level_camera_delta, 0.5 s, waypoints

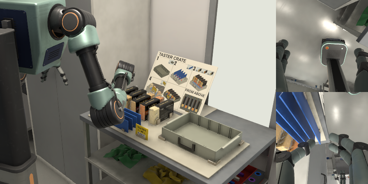R -121 681 1430, -29 87 41, -82 0 -58, 26, tips 0 -22 145, 12 21 146, -12 21 146. L -461 683 1720, -1 100 -1, 93 0 -36, 126, tips 0 75 145, 12 -74 147, -12 -74 147. Base. Camera 843, 0 40 92, 100 -1 0

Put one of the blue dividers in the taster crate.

R501508515494494495489t500507500i500495500m500495500 L500500500500500500500 B500500500
